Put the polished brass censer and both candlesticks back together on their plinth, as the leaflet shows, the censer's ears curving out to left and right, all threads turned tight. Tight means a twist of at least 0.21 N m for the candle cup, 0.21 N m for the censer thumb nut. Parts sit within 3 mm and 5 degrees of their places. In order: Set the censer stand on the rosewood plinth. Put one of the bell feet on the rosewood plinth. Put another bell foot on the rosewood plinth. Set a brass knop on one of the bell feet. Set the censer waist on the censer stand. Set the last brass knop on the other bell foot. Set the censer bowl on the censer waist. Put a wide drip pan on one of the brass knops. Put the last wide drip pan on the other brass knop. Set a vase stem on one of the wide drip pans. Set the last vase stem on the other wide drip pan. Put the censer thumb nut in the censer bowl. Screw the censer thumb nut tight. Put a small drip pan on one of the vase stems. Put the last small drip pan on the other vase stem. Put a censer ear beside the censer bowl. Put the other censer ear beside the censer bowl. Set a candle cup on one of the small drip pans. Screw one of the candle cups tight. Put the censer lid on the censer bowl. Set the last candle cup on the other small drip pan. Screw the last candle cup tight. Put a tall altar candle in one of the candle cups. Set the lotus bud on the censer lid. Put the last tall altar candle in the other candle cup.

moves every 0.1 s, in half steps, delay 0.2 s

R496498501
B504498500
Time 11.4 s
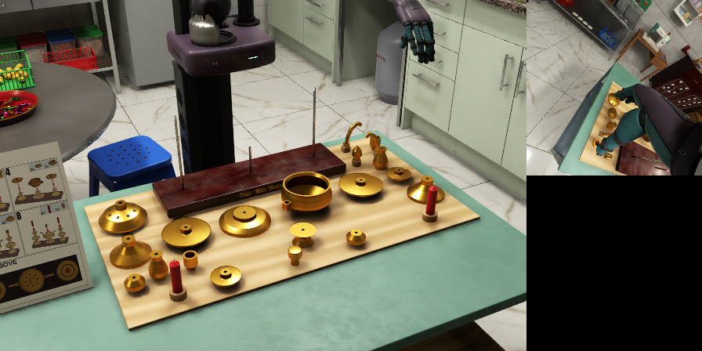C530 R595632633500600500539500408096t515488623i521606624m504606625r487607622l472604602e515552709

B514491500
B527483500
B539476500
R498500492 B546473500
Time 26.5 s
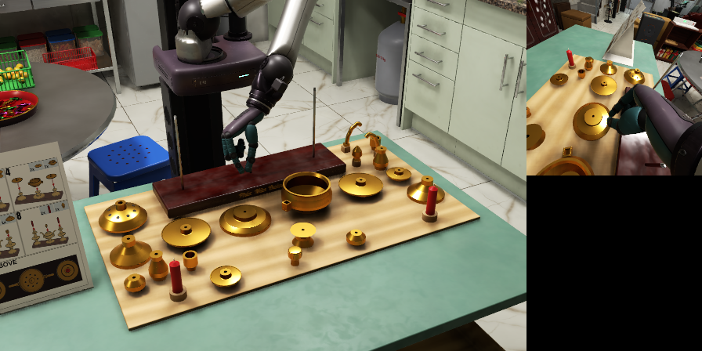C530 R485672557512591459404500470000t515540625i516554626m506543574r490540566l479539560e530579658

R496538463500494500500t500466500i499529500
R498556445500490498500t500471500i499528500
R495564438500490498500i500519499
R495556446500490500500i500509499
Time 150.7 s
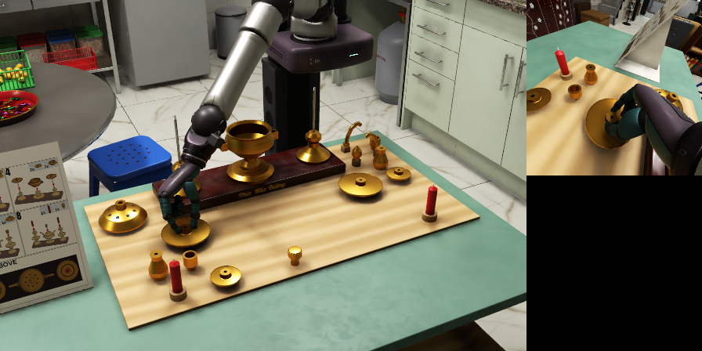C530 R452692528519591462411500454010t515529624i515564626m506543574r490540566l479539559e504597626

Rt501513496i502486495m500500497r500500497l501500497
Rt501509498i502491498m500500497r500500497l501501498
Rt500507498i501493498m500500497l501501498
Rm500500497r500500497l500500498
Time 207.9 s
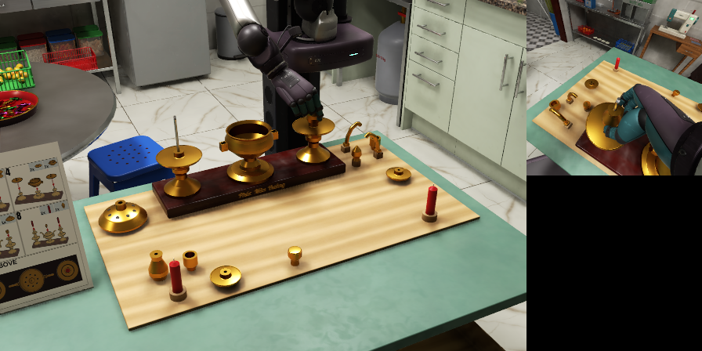C530 R528662605535591523555500417021t515521624i515569626m507545563r489543556l478542551e461573685

R474412485t500492500i500511500m500499505r500498504l501498504
R482396489t500495500i500508500m500498507r500499503l500499503
R491386494m500499509r500498507l501498506e525458531
R496378499r500499504e529456532
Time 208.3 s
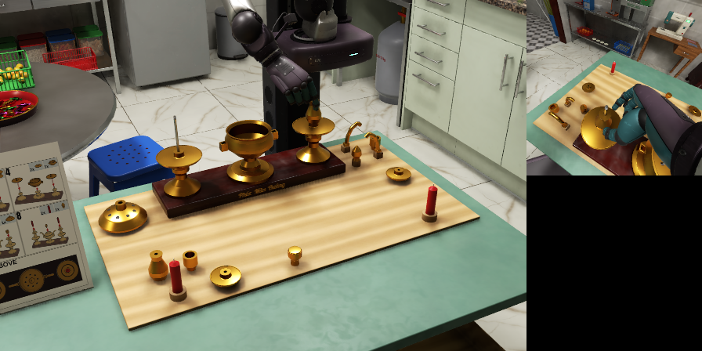C530 R523649602535591523555500417030t514515624i515577626m507544565r490542557l478541552e464567690

R500376502i501500500m499501504l500499502e531456530
R500378502r500500502l500500502e532458526
R502384502m500500502r500500502e531462522
R502404500m500500501e526472515
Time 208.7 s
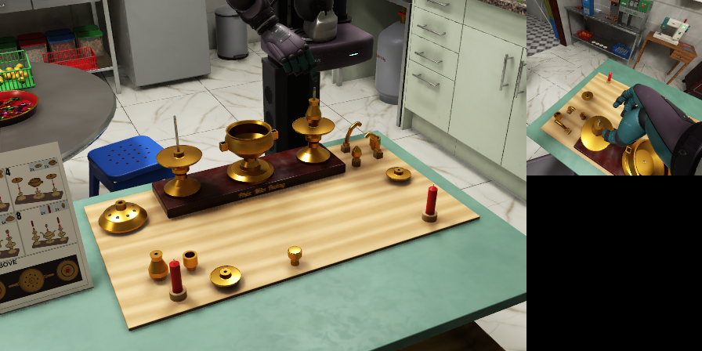C530 R522627602535591523555500416032t515514624i515579626m506543573r490540562l478539557e470559696

R502430500r500500502l501500502e519480509
R502460502r500500502e509490504
R502482502
hold
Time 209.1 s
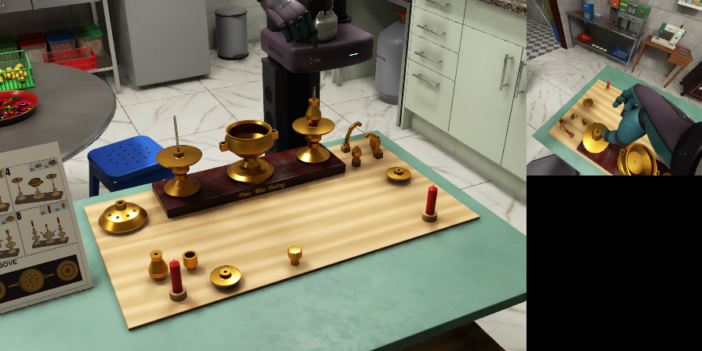C530 R523611602535591523555500416032t515514624i515579626m506543574r490540565l478539559e474554698

hold
hold
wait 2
B500494500
B500484500
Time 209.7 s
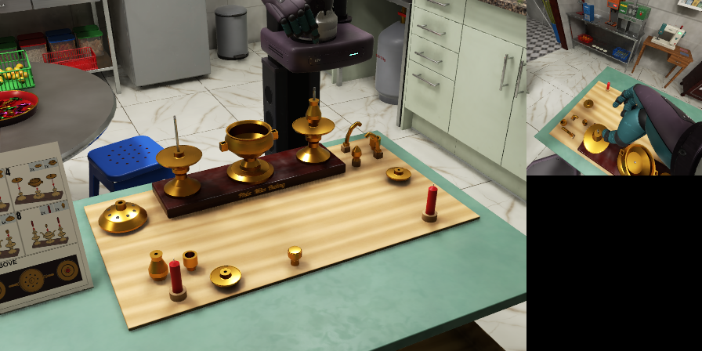C530 R523610602535591523555500417032t515514624i515579626m506544574r490540566l479539560e474554698

B500471500
B501460500
B501451500
B501445500
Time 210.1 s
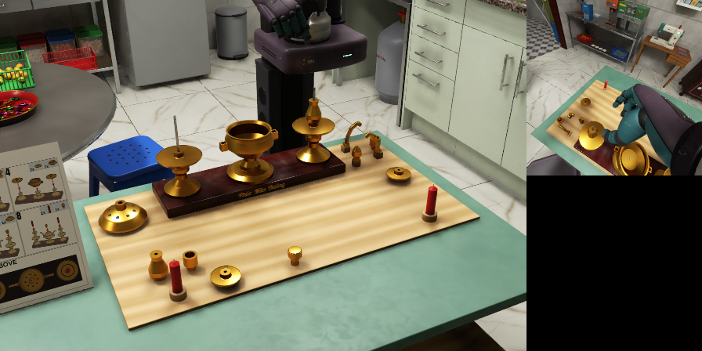C530 R513610598535591523555500417032t515514624i515579626m506544574r490540566l479539560e463554693

B500439500
B500436500
B501435500
B501436499
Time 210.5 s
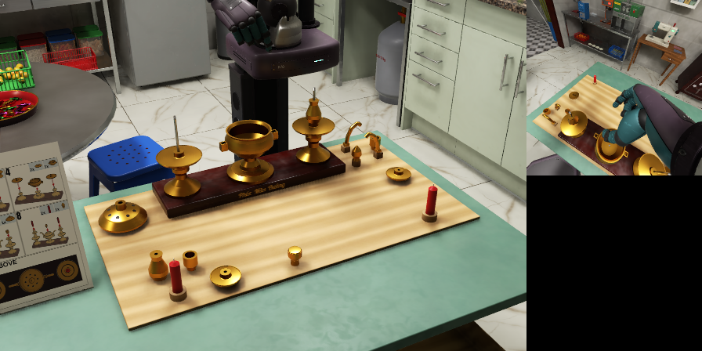C530 R489610587535591523555500417032t515514624i515579626m506544574r490540566l479539560e440554683

B501439499
B501445500
B501453500
B500462500
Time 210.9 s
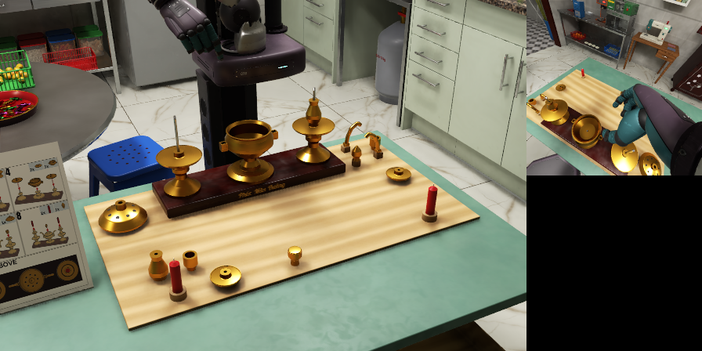C530 R463610576535591523555500416032t515514624i515579626m506544574r490540566l479539560e415554672

B500472500
B500483500
hold
hold
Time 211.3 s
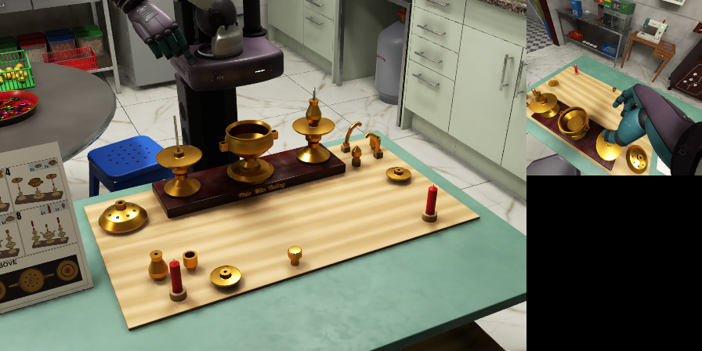C530 R452610571535591523555500416032t515514624i515579626m506544574r490540566l479539560e403554667

R499516482500506500500t501498500i500502499 B500500500
R493538458500512500500t501492500i500508499
R486562430500518500500t500492500
R488574417500522500500
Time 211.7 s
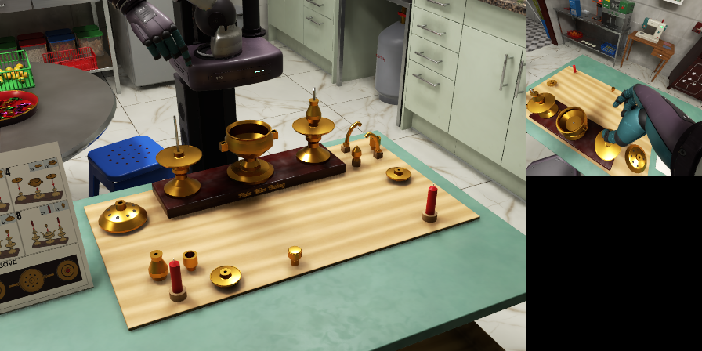C530 R451613568536591522552500415035t515512624i515581625m506544574r490540566l479539560e403555665

R490580409500524500500
R488582407498526500500
R488584405498526502500
R488584405498528502500
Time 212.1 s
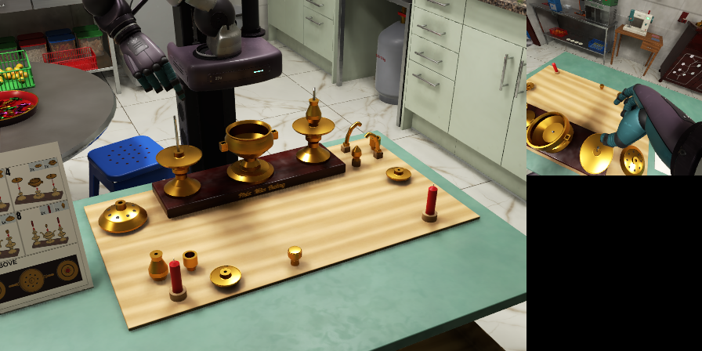C530 R449625554539590518542500409044t515506624i515587625m506544574r490540566l479539560e401559655

R488584405498528502500
R488584407498526502500
R488582407498526502500
R488582407500526502500
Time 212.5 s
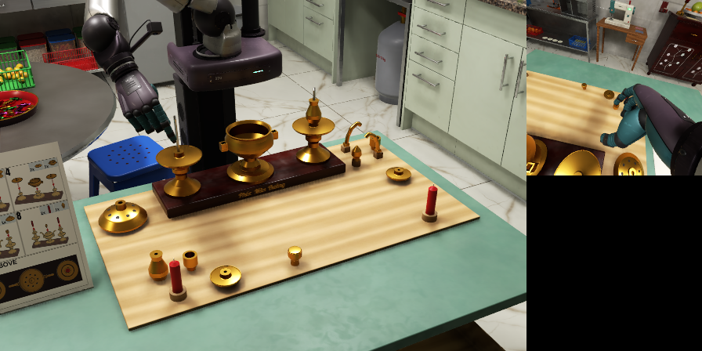C530 R447642534541590511525500403044t515506624i515587625m506544574r490540566l479539560e402568637

R488582407500528502500
R488584407498528502500
R488584407498528502500
R488582407498526500500
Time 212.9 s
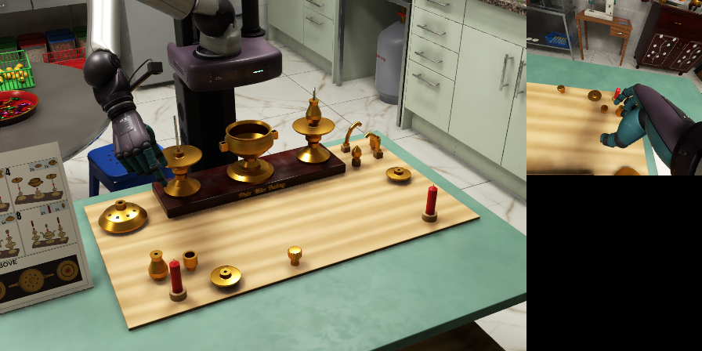C530 R445657517542590505509501400044t515506624i515587625m506544574r490540566l479539560e406577622

R488582407498526500500
R489580413498526502500
R493570436498520502500
R496556463
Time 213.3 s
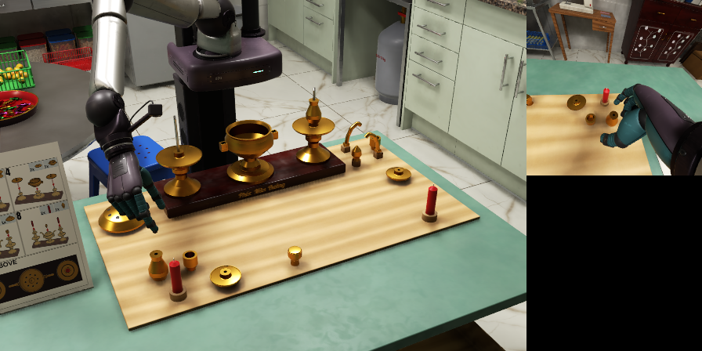C530 R443673500543590498494501400044t515506624i515587625m506544574r490540566l479539560e413589609

R497534485
hold
hold
hold
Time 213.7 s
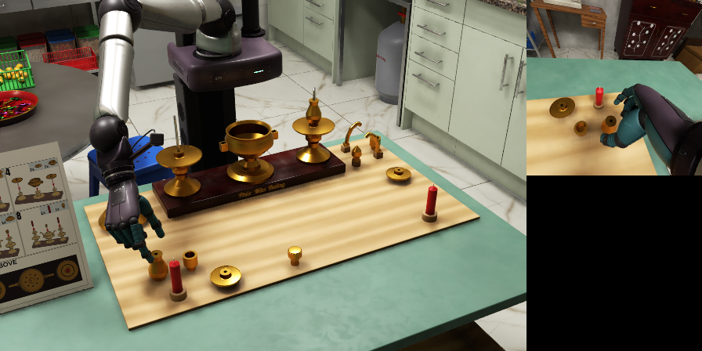C530 R442680495542590495489500401044t515506624i515587625m506544574r490540566l479539560e415596604

hold
R499516504t500506500i499493501
R499536504e495530495
R499556504i500494500e493546493
R500560502500502500500t500504500i500496500e495548493
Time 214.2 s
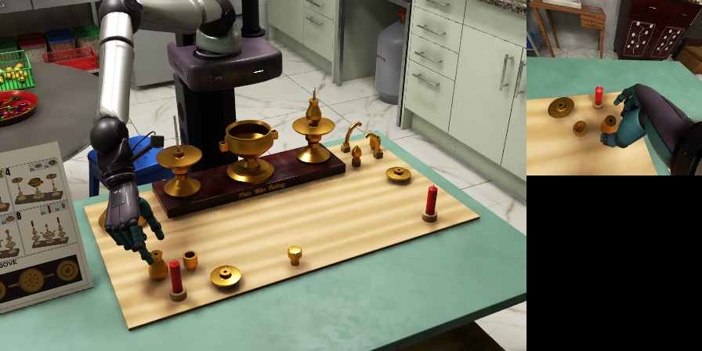C530 R442683495542591495489500401038t515510624i515582626m506544574r490540566l479539560e415598604

R500556502t500503500i500495500
R502544502t500503500i500495500
R501526504t500504500i500494500
Rt500504500i500494500
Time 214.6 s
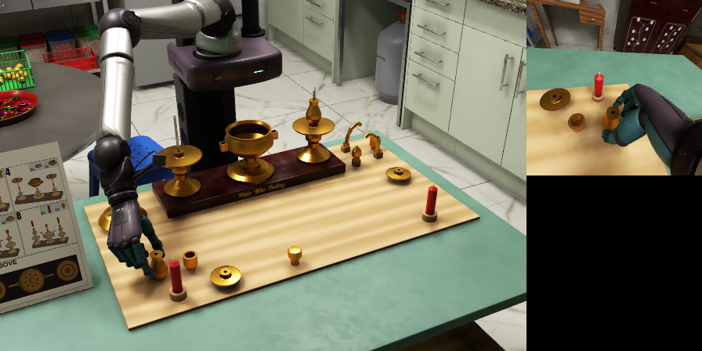C530 R441693495542590495488500401031t515514624i515577626m506544574r490540566l479539560e414606603

R500500502t500504500i500494500
Rt500504500i500494500
Rt500504500i500494500
Rt500505500i500499500
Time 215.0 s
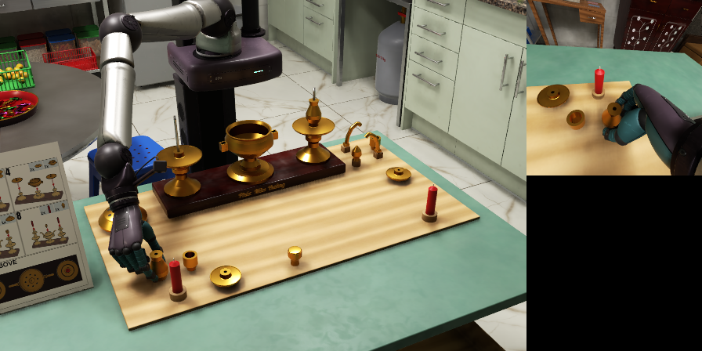C530 R441695495542590495488500401024t515518624i515571626m506543574r490540566l479539560e414607603

Rt500501500
Rt501506499i501492498
Rt501511498i502485497m500500497r500500497l500500497
Rt501516497i502481495l501500497
Rm500500497
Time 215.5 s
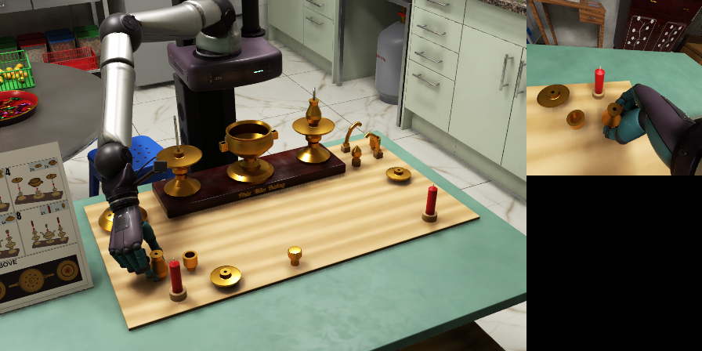C530 R441695495542591495488500401020t515521624i515569626m506544574r490540565l479539559e414607603

R501494504t501517496i502482495m500500497r500500497l501501498
R501474508m500500497l501500498
R501450516i503483495m500500497r500500497l500500498
R503426541m500500497r500500497l500500498
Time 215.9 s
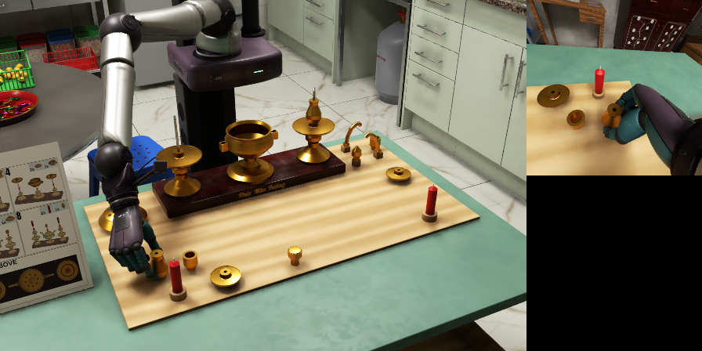C530 R442694495542591495488500401020t515521624i515567626m506544569r490540562l479540556e414606603

R504416568
R505408588m500500497r500501497l500501498
R506406592500502500500
R506404594m500500497r500501498l500501498
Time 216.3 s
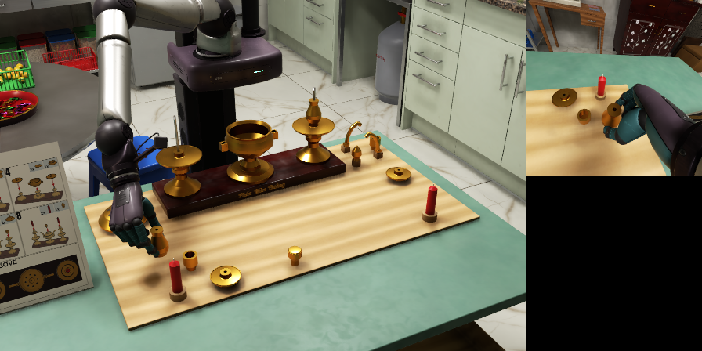C530 R442681505542591494488499401020t515521624i515568626m506544566r490540559l479540553e410589611

R506406592
R506404592
R508404593502500498500m500501499r500501499l500501499
R508404595
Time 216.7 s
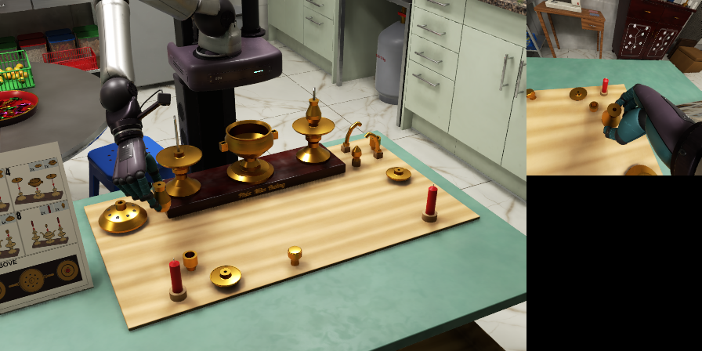C530 R443664521542591493487499401020t515521624i515568626m506544563r490541557l478541552e409570625

R508404595502502498500
R508404593
R508406595
R509414601500500500500
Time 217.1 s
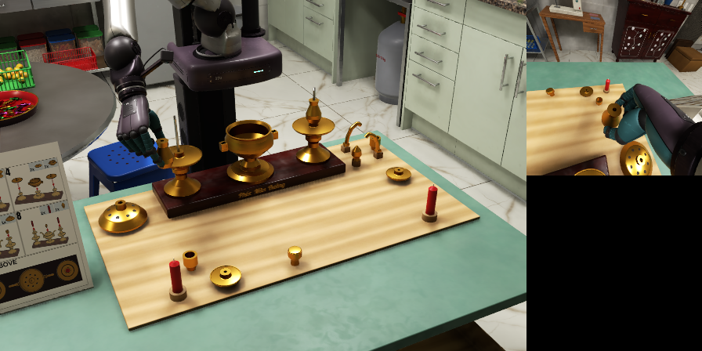C530 R444648538542591494485500401020t515521624i515568626m506545563r490542556l478542551e412554642

R507428609
R508450617
R508472615500500498500
R507498589
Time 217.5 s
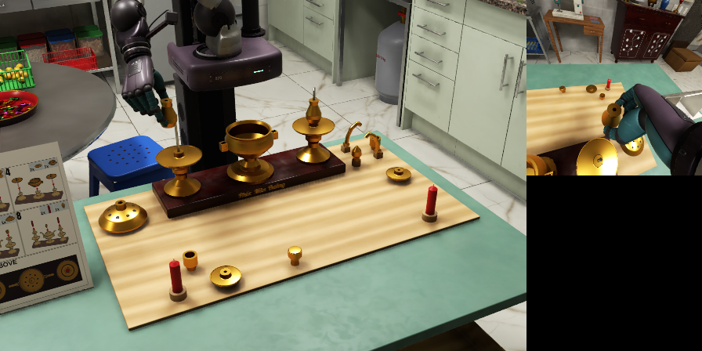C530 R445635556541591493485499401020t515521624i515568626m506545563r490542556l478542551e417544663

R504516556
R504518525
hold
hold
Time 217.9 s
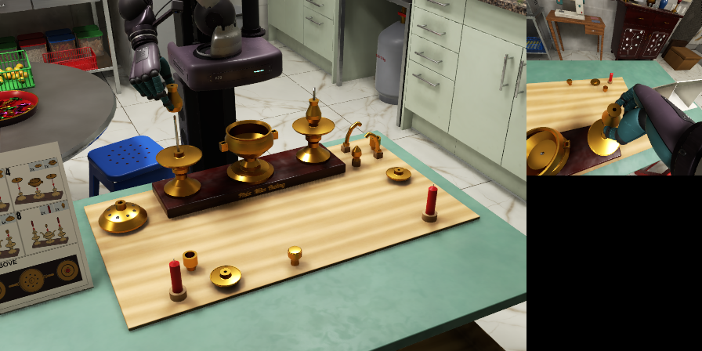C530 R446636568542591493484499401020t515521624i515568626m506545563r490542556l478542551e417543673

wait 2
R500502500t503517496r500501499
R498506498
R498510498
R498512500
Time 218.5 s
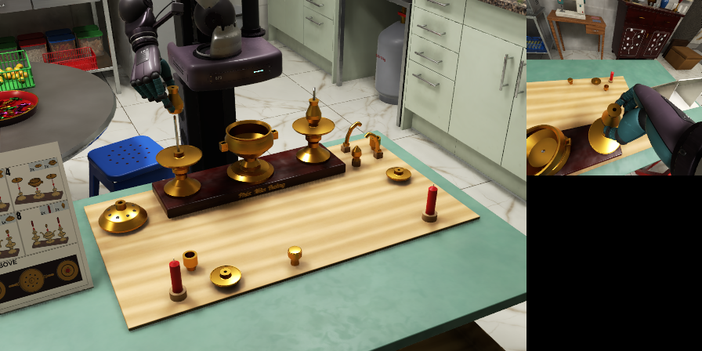C530 R446637569542590493485500401020t515521624i515568626m506545563r490542556l478542551e417543673

R500512500
R500512502
R500512502
R500514502t500517497
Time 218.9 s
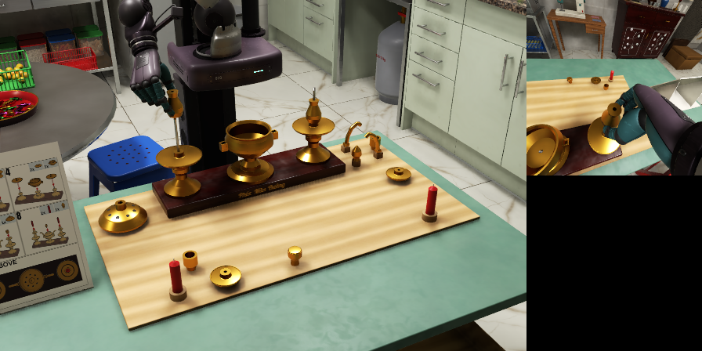C530 R446639568542590493485500401020t516521624i515567625m506545563r490543555l478542551e415544671

R500498500
R500494502
hold
hold
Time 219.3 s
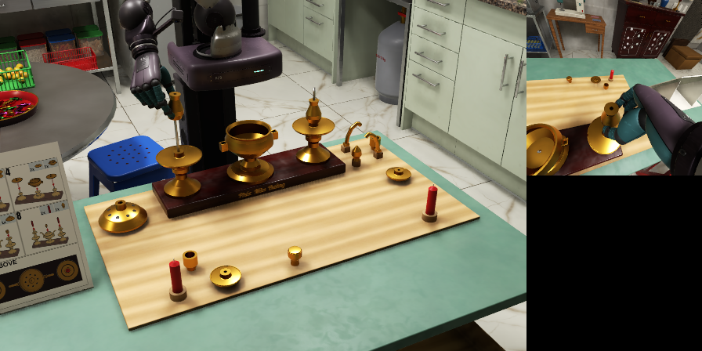C530 R446640568542590493485500401021t516520625i515567625m506545563r490543555l478542551e415544671

hold
hold
R502492502
R502486502
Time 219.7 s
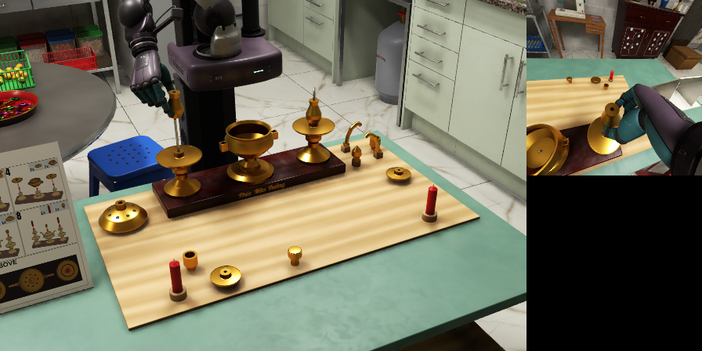C530 R446639568542590493485500401021t516520625i515567625m506545563r490543555l478542551e415544671

hold
R500492500
hold
hold
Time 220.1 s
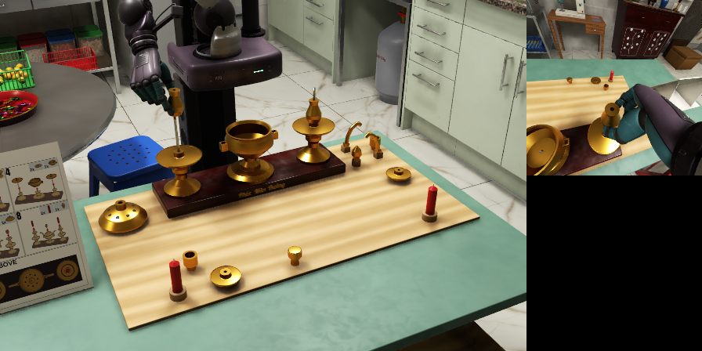C530 R446638568542590493485500401021t516520625i515567625m506545563r490543555l478542551e416543672

hold
hold
R498500500501500494500
R496502497502500490500
R496506497502500490500
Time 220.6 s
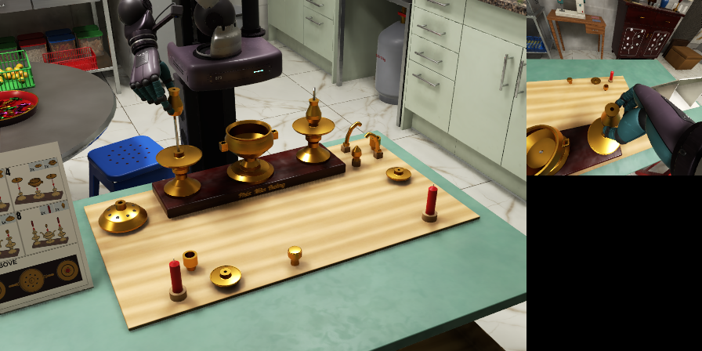C530 R446638568543590493485500401021t516520625i515567625m506545563r490543555l478542551e416544672

R498508500
R502512500t500518496i502484496
R502512502
R502512502
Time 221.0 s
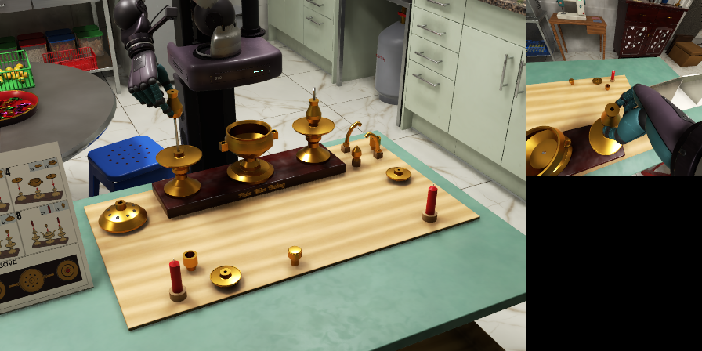C530 R445640568547588494485501401021t516520625i515567625m506545563r490543555l478542551e412546671

R500512502
R500512500
R500510500
R500506500
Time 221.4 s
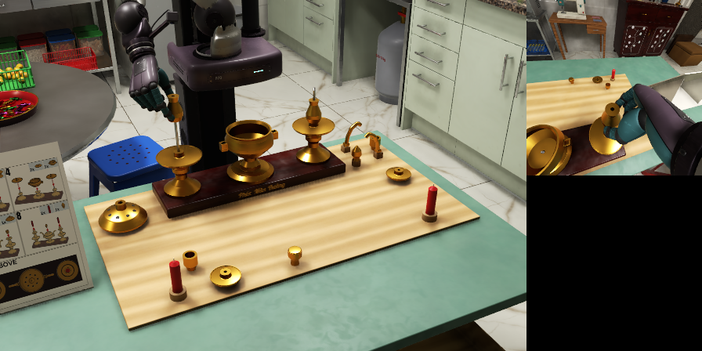C530 R445642568547588494485502401020t514521625i515567626m506545563r490543555l478542551e411547670

hold
hold
hold
hold
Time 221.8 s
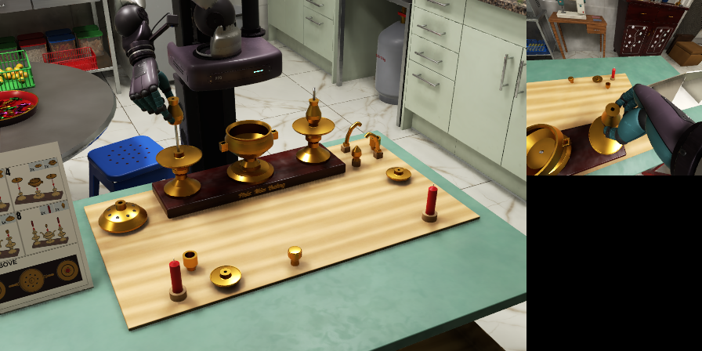C530 R445643568547588494485501401020t514521625i515567626m506545563r490543555l478542551e410548669

hold
R500498500
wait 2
R500518500t503517496
R502540502
R502566502
R502578502
R502572500
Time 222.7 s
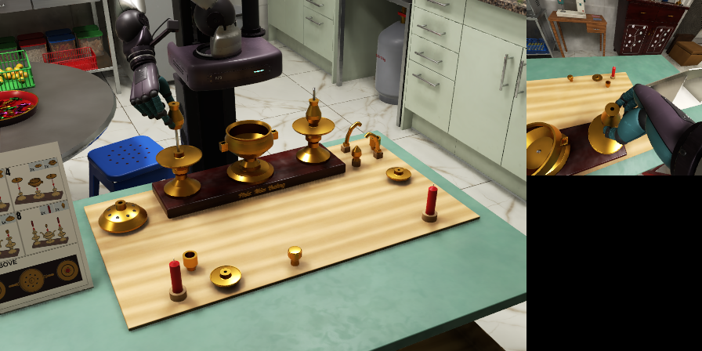C530 R445649568547588494485501401020t515521624i515567626m506545563r490543555l478542551e407551666

R502556500
R502538502
R502524502
R500512502
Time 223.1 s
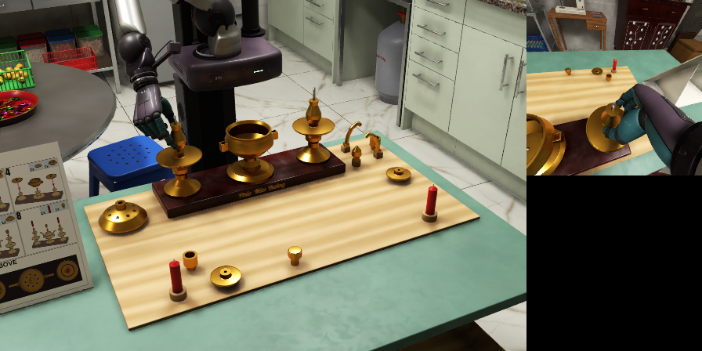C530 R445661568547588494485501401020t515520624i515567626m506545563r490543555l478542551e402557660

hold
hold
R502500500500502500500t500513498i501488497
R500496502t500504499i500496499
R489476502t500499500i500501500
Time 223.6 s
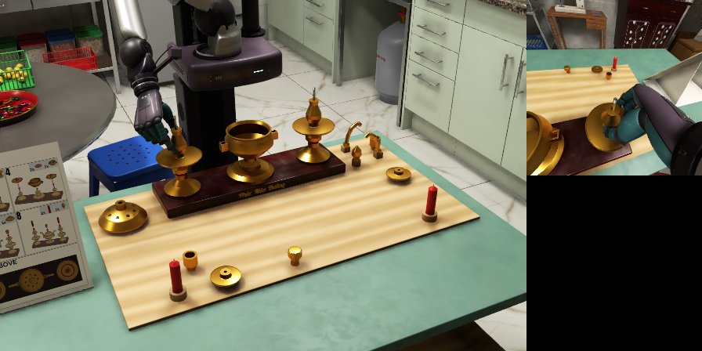C530 R445662568547588494485501401020t516521624i515567626m506545563r490543555l478542551e401558659

R477450504t500497500i500503500
R467422504t500495500i500505500
R469406503500498502500t500492500i500512500m500499505r500498504l500498504
R487392496499494508500t500497500i501509500m500498507r500499504l500499503
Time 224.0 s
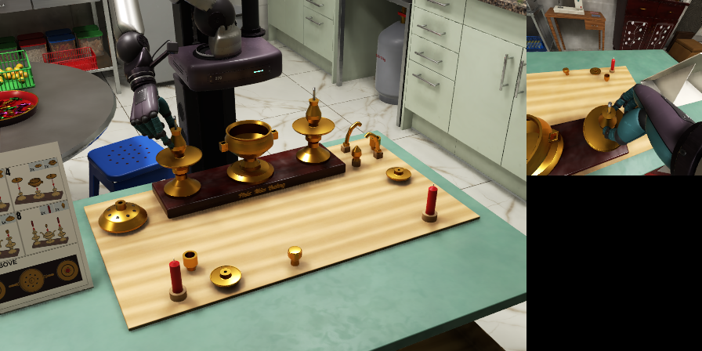C530 R442655568547588494484501401025t515518624i515570626m506545563r490543555l478542551e403554665

R511388482500488512500m500498508r500498507l501498506
R547420462499484516500i500501500m500500506r500499504
R572466440499484518500m500501505l500500503
R586514426499484516500r500500502l500500502
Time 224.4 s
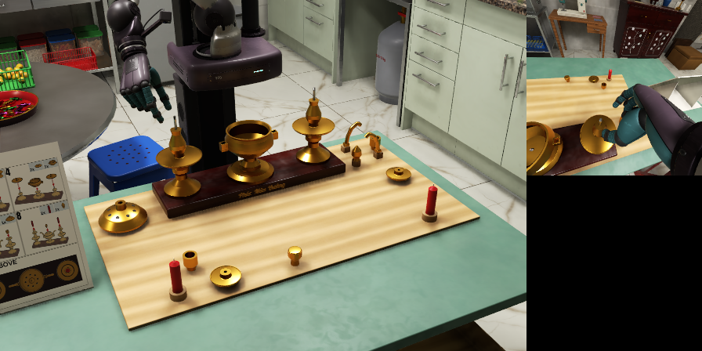C530 R442637565541591496489500401031t515514624i515579626m506543571r490540562l479540556e414545670

R589542420499486516500r500500502l500500502
R589556422497488516500
R589560424497488516500r500500502
R589562424497488516500r500500502
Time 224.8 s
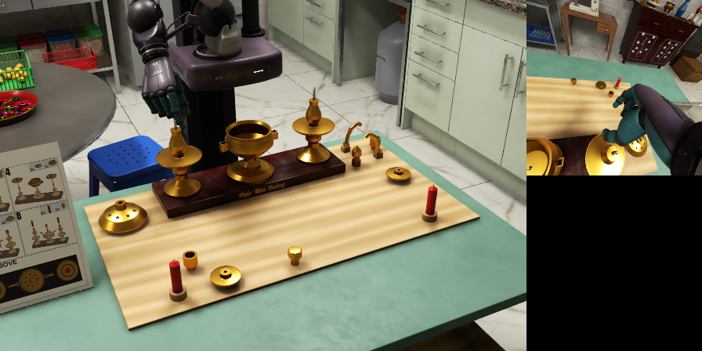C530 R457642551532595499499499400032t515515624i515579626m506544574r490540564l478540559e423544650

R589562424497488516500l501499501
R589562424497488516500
R588562426497488516500
R588562426497488516500
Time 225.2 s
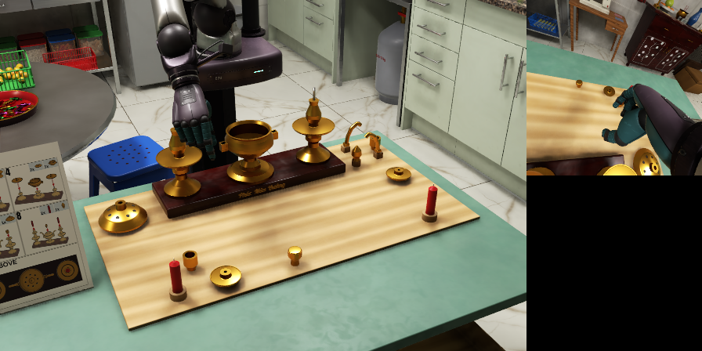C530 R473653537523597500507499400032t515515624i515579626m506544574r490540566l479539560e436547629

R588562426497488516500
R586562426497488516500
R586564426497486516500
R586564426497486516500
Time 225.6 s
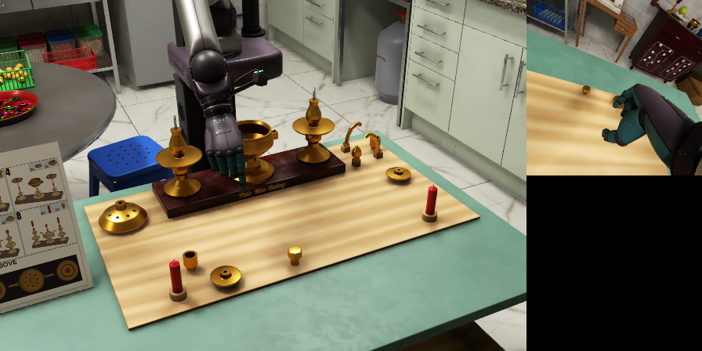C530 R489665524514599501515499401032t515515624i515579626m506544574r490540566l479539560e453555613

R586564426498488514500
R586560426496488513500
R582558429496488513500
R560554448496492511500
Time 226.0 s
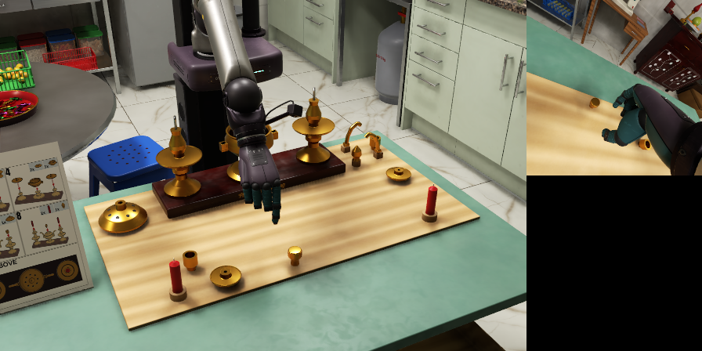C530 R504676510505600501523500403032t515515624i515579626m506544574r490540566l479539560e468569601

R536550470499496506500
R512532488
hold
hold
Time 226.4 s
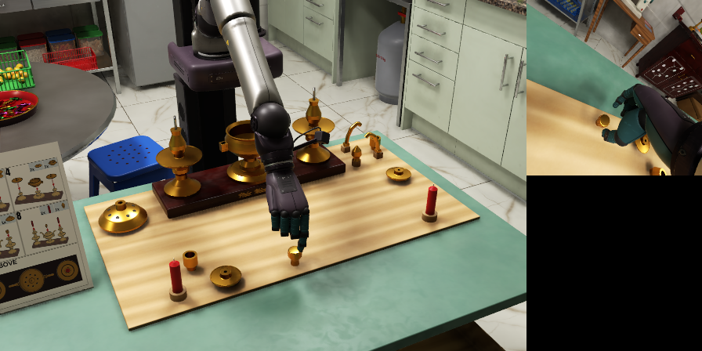C530 R512685503500600501527501404032t515515624i515579626m506544574r490540566l479539560e477581596

hold
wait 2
R497500504
hold
hold
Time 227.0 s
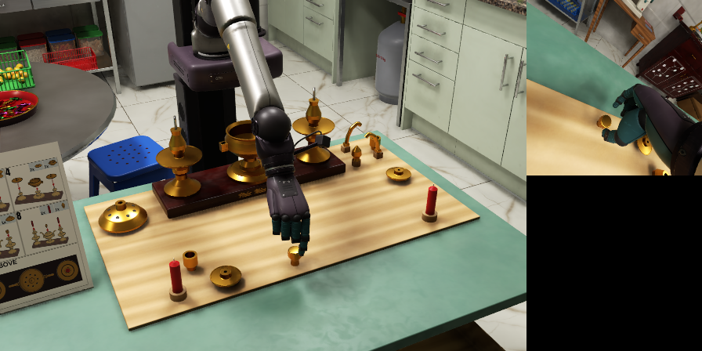C530 R512685503501600500527500404032t515515624i515579626m506544574r490540566l479539560e477581596

R498498502
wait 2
R498514502t500505500i500494500
R495528503
R495536503t500505500i500494500
